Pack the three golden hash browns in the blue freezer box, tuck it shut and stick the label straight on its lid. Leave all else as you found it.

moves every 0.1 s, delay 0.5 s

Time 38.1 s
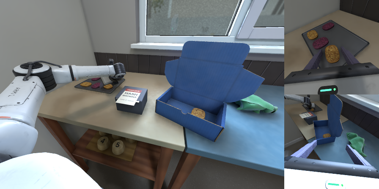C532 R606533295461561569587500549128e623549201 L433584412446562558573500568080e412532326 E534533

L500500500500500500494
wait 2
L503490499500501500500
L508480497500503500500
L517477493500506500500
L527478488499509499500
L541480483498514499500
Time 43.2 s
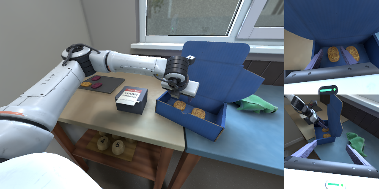C532 R606533295461561569587500549128e623549201 L548567355537573558584501446074e450517331 E534533

L441500528501484500500
L440502528502484500500
L440503528502484500500
L440503527501484500500
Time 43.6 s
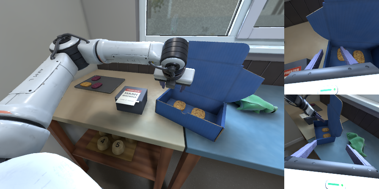C532 R606533295461561569587500549128e623549201 L531559361523571567594501466074e442514330 E534533

L439502527501483501500e469509492
L439502527502483501500e472508491
L439502526502483501500e474510491
L438504525502482501500e476512491
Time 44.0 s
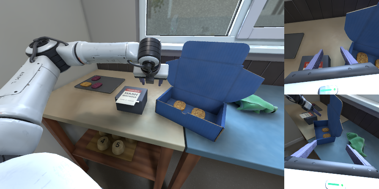C532 R606533295461561569587500549128e623549201 L505559372507569572599501490074e426517328 E534533

L439504525502482501500e479511491
L439505524502482501500
L439506524502482501500
L439509524502482501500
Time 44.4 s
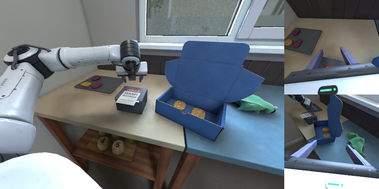C532 R606533295461561569587500549128e623549201 L479560384488568573599501515074e412522324 E534533

L440511523502483501500
L441512523502483501500
L441512523502483501500e494503496
L441512523501484501500
